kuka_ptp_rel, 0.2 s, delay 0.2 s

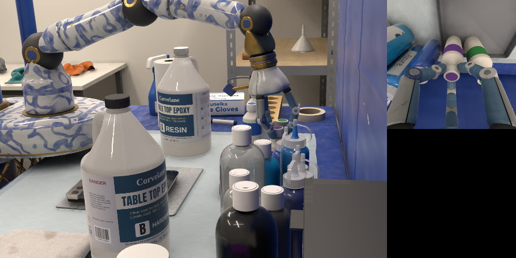R joints 6 65 -31 42 30 67 -85, 721 -196 154, 20 -6 -98, 52 85 5, 22, tips 0 -19 145, 18 10 145, -16 9 145. Torso joints 578. Base. Camera 758 -1303 503, -20 94 -29, 98 19 -5

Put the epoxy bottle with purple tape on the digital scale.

PTP_REL {A1 -0.57, A2 -3.55, A3 -0.16, A4 2.90, A5 -0.80, A6 0.82, A7 -0.68}
GRIP(7.6)
